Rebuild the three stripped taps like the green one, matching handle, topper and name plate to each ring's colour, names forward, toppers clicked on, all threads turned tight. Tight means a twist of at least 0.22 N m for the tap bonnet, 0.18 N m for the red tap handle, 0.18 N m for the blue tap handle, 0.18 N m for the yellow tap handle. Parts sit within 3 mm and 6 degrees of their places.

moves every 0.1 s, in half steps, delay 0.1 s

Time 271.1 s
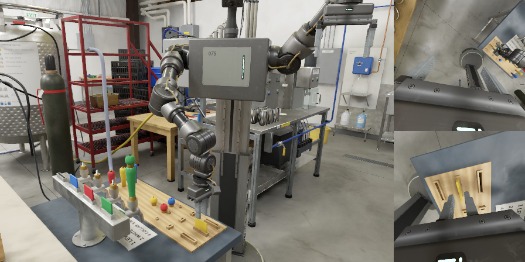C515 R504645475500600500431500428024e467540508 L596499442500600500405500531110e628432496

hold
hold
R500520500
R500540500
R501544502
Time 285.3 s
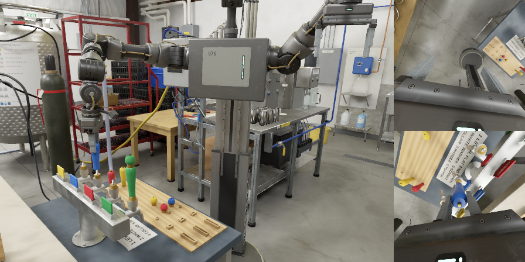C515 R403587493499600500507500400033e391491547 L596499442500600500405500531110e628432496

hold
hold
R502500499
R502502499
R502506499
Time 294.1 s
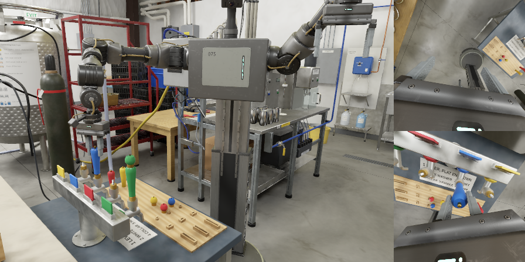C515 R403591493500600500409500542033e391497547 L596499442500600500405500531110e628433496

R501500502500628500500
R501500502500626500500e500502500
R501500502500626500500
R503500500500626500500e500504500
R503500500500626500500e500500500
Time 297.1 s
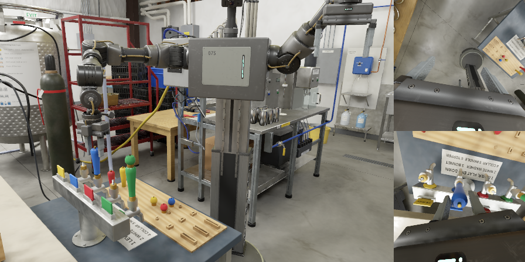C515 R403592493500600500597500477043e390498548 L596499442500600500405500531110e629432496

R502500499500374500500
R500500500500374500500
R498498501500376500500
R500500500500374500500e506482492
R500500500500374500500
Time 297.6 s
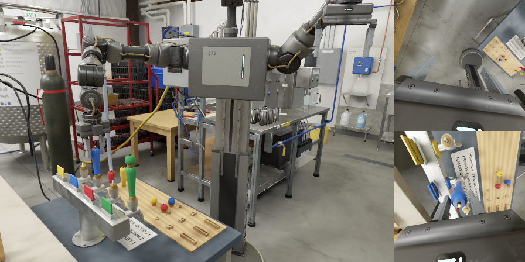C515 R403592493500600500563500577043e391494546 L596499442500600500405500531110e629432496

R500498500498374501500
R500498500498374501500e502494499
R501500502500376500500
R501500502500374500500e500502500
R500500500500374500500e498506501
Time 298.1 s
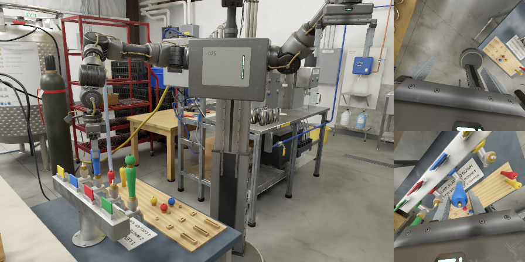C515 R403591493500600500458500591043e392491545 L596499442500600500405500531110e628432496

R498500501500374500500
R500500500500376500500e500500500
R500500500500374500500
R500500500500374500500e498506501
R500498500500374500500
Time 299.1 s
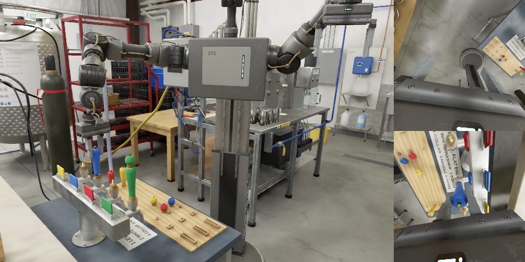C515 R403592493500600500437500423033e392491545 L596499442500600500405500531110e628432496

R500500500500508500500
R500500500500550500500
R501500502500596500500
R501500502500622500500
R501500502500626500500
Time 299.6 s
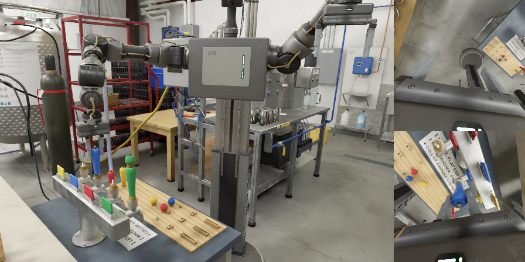C515 R403592493500600500410500457033e392493546 L596499442500600500405500531110e628432496

R501500502500626500500e495518507
R501500502500626500500
R500500500500626500500
R500500500500624500500e498516504
R501500502500626500500e500506503
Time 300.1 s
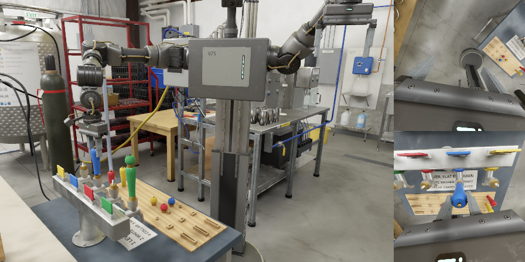C515 R403592493500600500429500571033e390499548 L596499442500600500405500531110e628432496

R501500502500626500500e502496499 Le500500500
R503500500500626500500
R503500500500626500500e500498497 Le498502501
R500500500500626500500
R500500500502626499500e500504500
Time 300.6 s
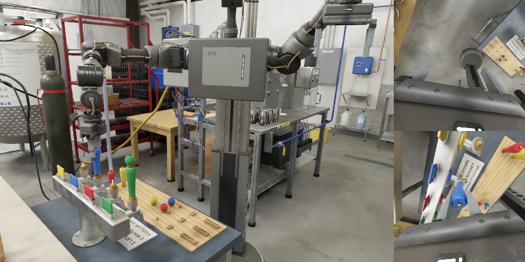C515 R403592493500600500523500597033e390499548 L596499442500600500405500531110e628432496

R501500502500626500500e500500500
R501500502500626500500
R501500502502626499500e500496497
R500500500500626497500e502494499 Le498500501
R503500500500626500500
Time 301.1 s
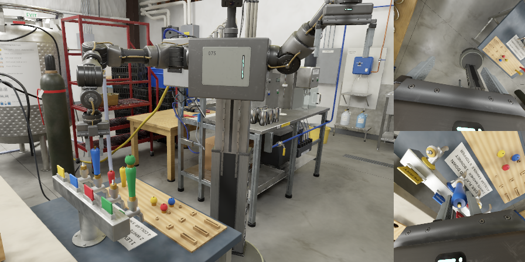C515 R403592493500600500597500522033e390500548 L596499442500600500405500531110e628432496

R503500500500626500500e500502500
R501500502499628498500
R500500500499618498500e497502503
R502500499499576498500
hold
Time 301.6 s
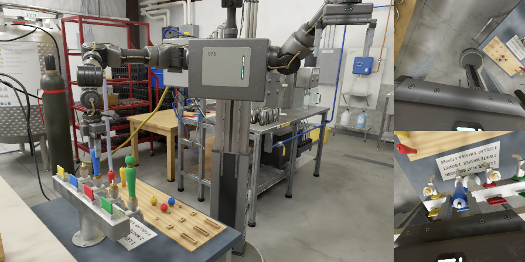C515 R403592493500600500564500423033e390500548 L596499442500600500405500531110e628432496

hold
hold
R500500500499500498510
hold
hold
R501500502500500500500
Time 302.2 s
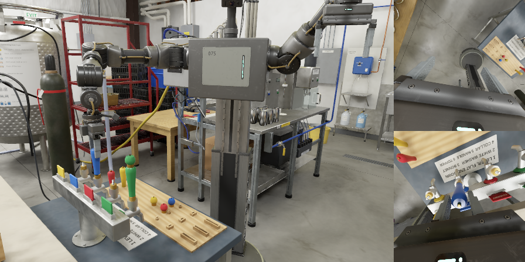C515 R403592493500600500562500422043e390500548 L596499442500600500405500531110e628432496

R500498500500492500500
R500500500500450500500
R500500500500406500500
R500500500500382500500
R500498500500376500500e505478493
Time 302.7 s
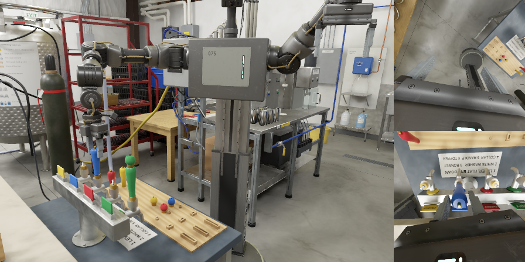C515 R403592493500600500594500466043e390499548 L596499442500600500405500531110e628432496

R501500502500374500500
R500498500500374500500
R501500502500374500500
R500500500500374500500e506478492
R500500500500374500500
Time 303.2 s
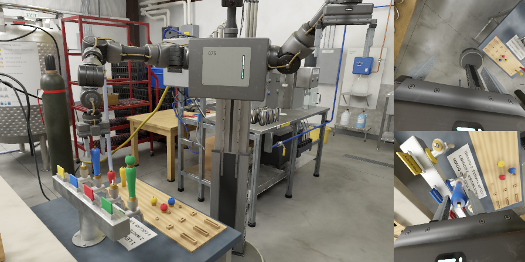C515 R403592493500600500579500562043e391495547 L596499442500600500405500531110e628432496

R500498500500374500500
R500498500500376500500e500498500
R500500500498376501500
R498502501500376500500e498504501
R500500500500374500500
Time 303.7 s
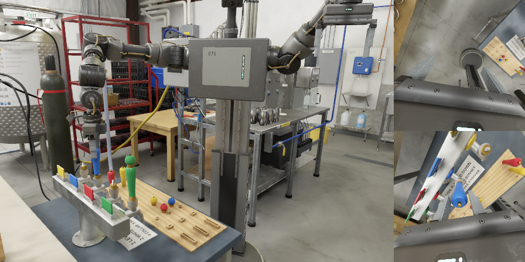C515 R403592493500600500479500598043e392492545 L596499442500600500405500531110e628432496

R500500500500374500500e500500500
R500498500500374500500
R501500502500376500500e498504501
R500498500500374500500
R498500501500374500500e497502505
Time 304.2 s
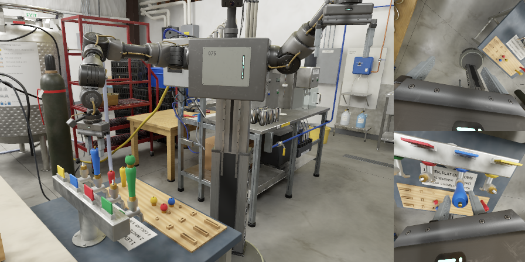C515 R403592493500600501401500513043e392492545 L596499442500600500405500531110e628432496

R500500500500374500500
R500500500500374500500e500500500
R500498500500380500460e498504501
R501500502500424500460
R500502500500468500460
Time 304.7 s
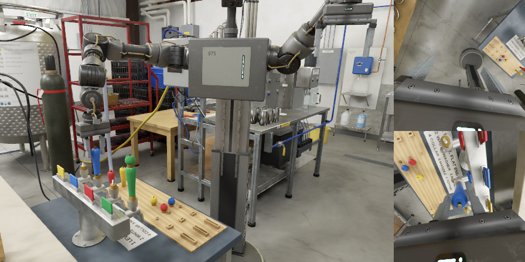C515 R403592493500600500432500427040e392492545 L596499442500600500405500531110e628432496

R500500500499494498466
R500500500500508500500
R500500500500552500500
R500500500500596500500
R500500500500622500500
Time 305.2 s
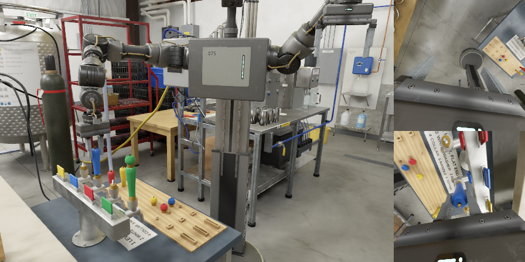C515 R403592493500600500421500439033e392493545 L596499442500600500405500531110e628432496

R501500502500626500500e495518507
R501500502500626500500
R501500502500624500500
R501500502500626500500e498514504
R501500502500626500500
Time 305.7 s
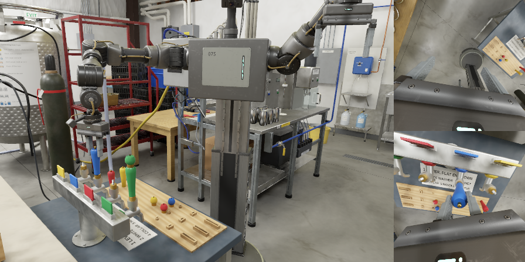C515 R403592493500600500410500544033e391498547 L596499442500600500405500531110e628432496

R501500502500628500500e498504501
R501500502500626500500
R503500500500624500500e500502500
R503500500500624500500e502498499
R503500500500626500500
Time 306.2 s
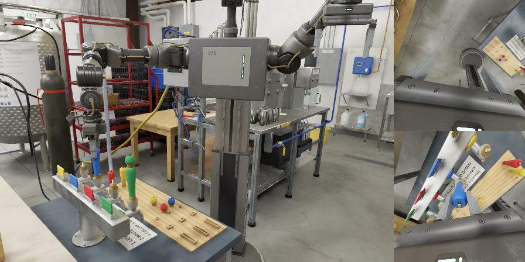C515 R403592493500600500500500600033e390500548 L596499442500600500405500531110e629432496

R500500500500626500500e499498498
R500500500500626500500e500494497
R503500500500626500500
R503500500500626500500e499498498
R500500500499626498500
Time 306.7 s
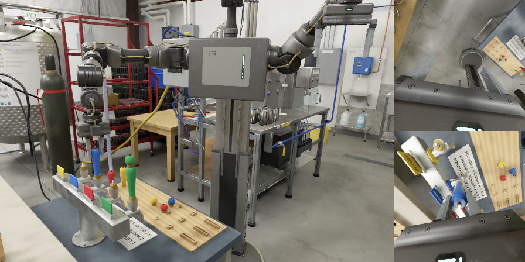C515 R403592493500600500595501532033e390500548 L596499442500600500405500531110e628432496

R502500499499624498500e500498500 Le502502499
R500500500500626500500e499498498
R502500499500626500500
R500500500499618498500e497508505
R500500500499576498500
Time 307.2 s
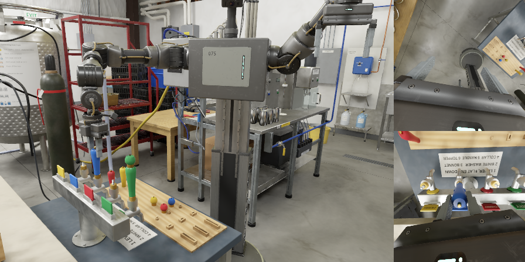C515 R403592493499600500579501438033e390500548 L596499442500600500405500531110e628433496

R500500500500532500500
hold
hold
hold
R500500500499500498510
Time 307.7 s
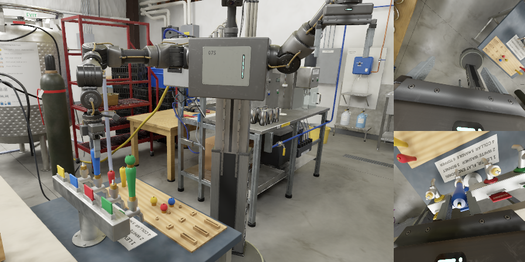C515 R403592493500600500562500421033e390501548 L596499442500600500405500531110e629432496

hold
hold
hold
R500500500500472500500
R501500502500426500500
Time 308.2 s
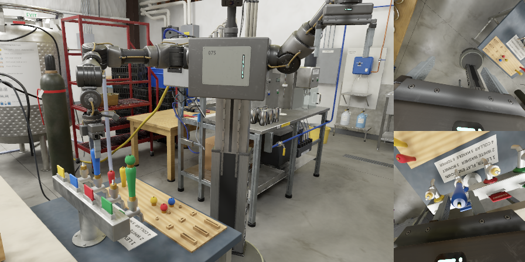C515 R403592493500600500567500426043e390501548 L596499442500600500405500531110e629432496

R501500502500390500500
R502500499500374500500e506484492
R500500500500372500500
R500498500500374500500
R500498500498376501500e506476492
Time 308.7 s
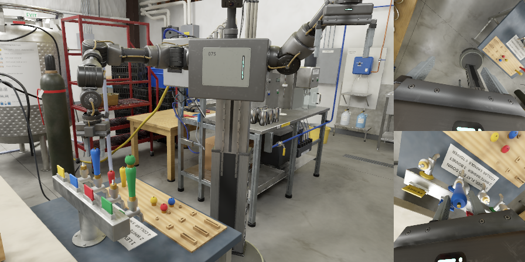C515 R403592493500600500599500510043e391498547 L596499442500600500405500531110e628433496

R500500500500374500500
R500498500500372500500
R500500500500374500500
R500500500498374501500
R501500502500376500500
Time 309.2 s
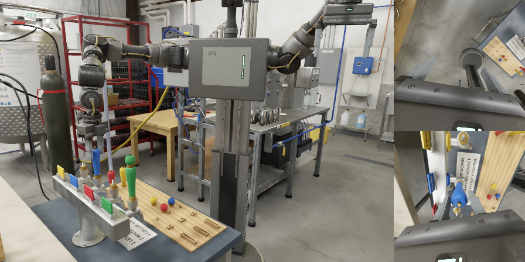C515 R403592493500600500534500594043e392493546 L596499442500600500405500531110e628432496

R500500500500374500500e500500500
R500500500500374500500
R498500501500374500500e500502500
R500498500500374500500e500500500
R501500502500376500500
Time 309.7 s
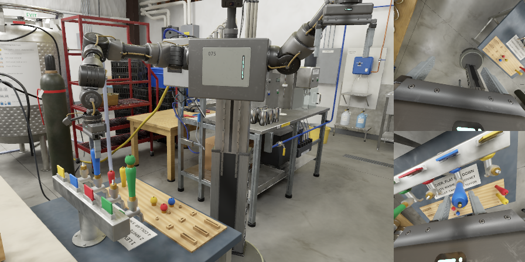C515 R403592493500600500430500572043e392492545 L596499442500600500405500531110e628432496

R500500500500374500500e498504501
R500500500500374500500
R498500501500374500500e497502505
R500498500499374498500
R500500500500376500500e500498500
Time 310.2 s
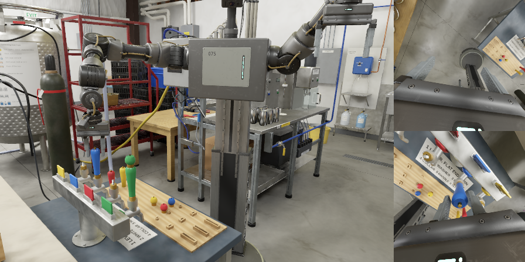C515 R403592493500600500405500468043e392492545 L596499442500600500405500531110e628432496

R500500500500374500500e498500501
R501500502500372500500e498506501
R500500500500402500460
R500500500500450500460
R500500500500486500460
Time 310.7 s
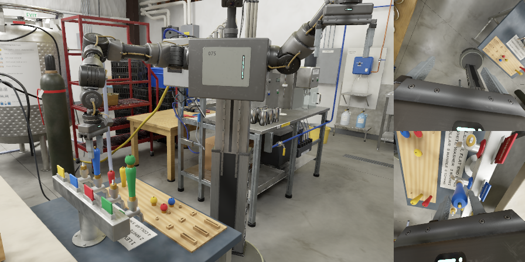C515 R403592493500600500476500403035e392492545 L596499442500600500405500531110e628432496

R500500500500498500465
hold
hold
R500500500500528500500
R500500500500576500500
R500500500500612500500
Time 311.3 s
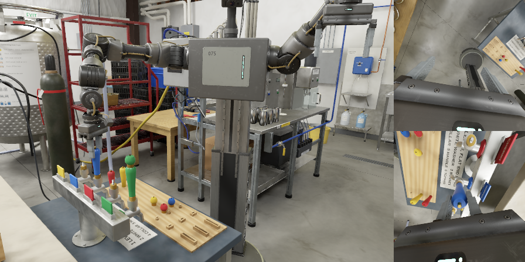C515 R403592493500600500455500411033e392493545 L596499442500600500405500531110e628432496

R500500500500624500500
R501500502500626500500
R501500502500628500500
R501500502500626500500
R501500502500626500500
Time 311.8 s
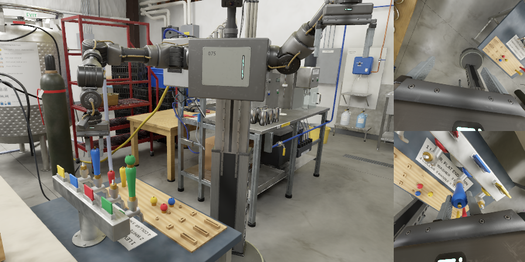C515 R403592493500600501401500490033e391498547 L596499442500600500405500531110e628432496

R501500502500626500500e497504503
R501500502500626500500e497496500
R501500502500626500500
R503500500500626500500e500498500
R503500500500626500500
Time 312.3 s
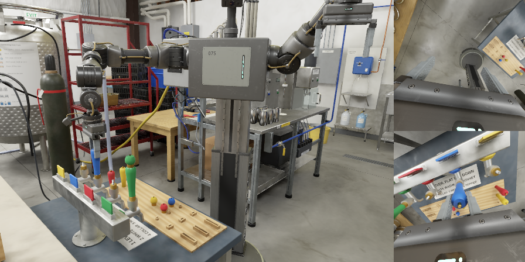C515 R403592493500600500458500591033e390500548 L596499442500600500405500531110e628432496

R503500500500624500500e500498500
R503500500500626500500e497498500
R503500500500626500500
R503500500500626500500e500498500
R503500500500628500500
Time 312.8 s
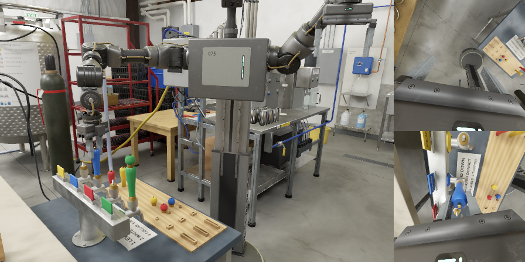C515 R403592493500600500554500584033e390500548 L596499442500600500405500531110e628432496

R503500500500626500500e500496497 Le501500502
R502500499500626500500e500496497
R502500499500600500500
R502500499500552500500
hold
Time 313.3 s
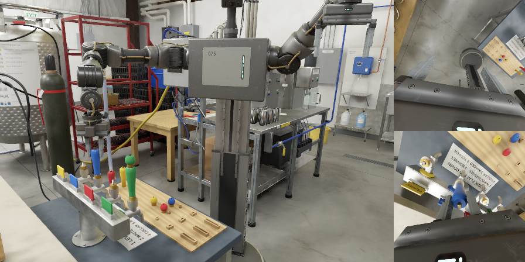C515 R403592493500600500600500501033e390500548 L596499442500600500405500531110e628432496

hold
R502500499500522500500
R502500499500544500500
R502500499500556500500e502492499
R502500499500556500500
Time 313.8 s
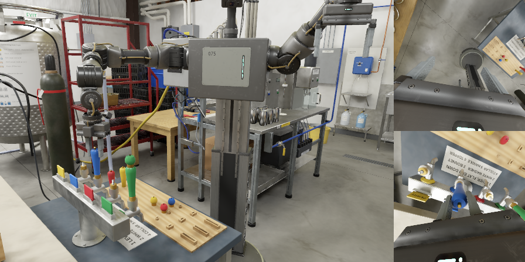C515 R403592493500600500597500475033e390500548 L596499442500600500405500531110e628432496

R502500499500556500500
R502500499500558500500e497504500
R502500499500558500500
R502500499500554500500
R500500500500536500500
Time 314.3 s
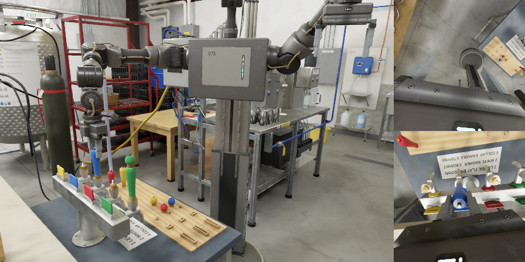C515 R403592493499600500573500432033e390501548 L596499442500600500405500531110e628432496

hold
hold
hold
R503498500500502500510
hold
hold
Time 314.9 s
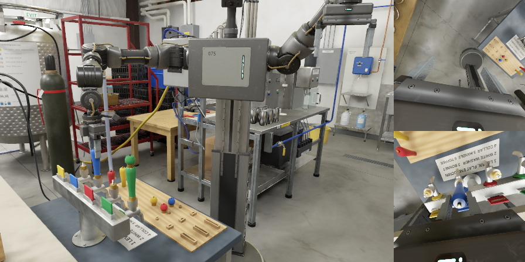C515 R403592493500600500569500428039e390501548 L596499442500600500405500531110e628432496

hold
R500486500
R498462501e497470505
R498442504499490498505e496448511
R500430510500472500500e499434511
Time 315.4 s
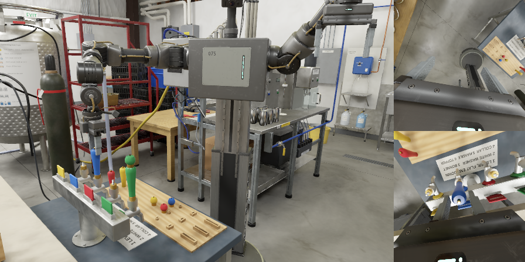C515 R403586493500600500570500429048e390496549 L596499442500600500405500531110e628432496

R503450532500450500500e490452529
R505488560500434500500e480482548
R505526591502420499500e469506569
R505548610502408499500e466518582
R505560620500402500500e468532588
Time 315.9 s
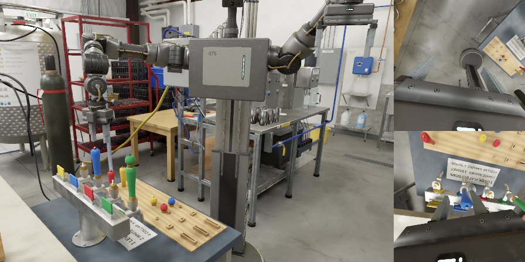C515 R404583507500600500597500474048e386490558 L596499442500600500405500531110e628432496

R506564621500400500500e471542594
R508568617500400500500e477544591
R508572617500396500500e483542586
R507576613500396500500e490542583
R506578611500398500500e496544586
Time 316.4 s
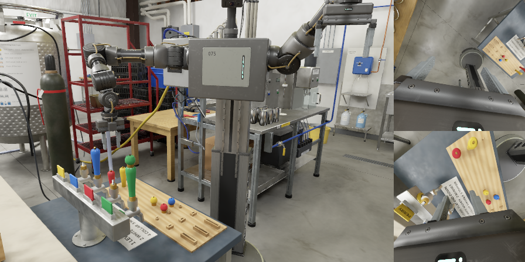C515 R406600538500600500580500560048e379500581 L596499442500600500405500531110e628432496

R505584610500398500500e500546585
R504586606500398500500
R503584593500404500500
R501580574500412500500
R501566548500434500500
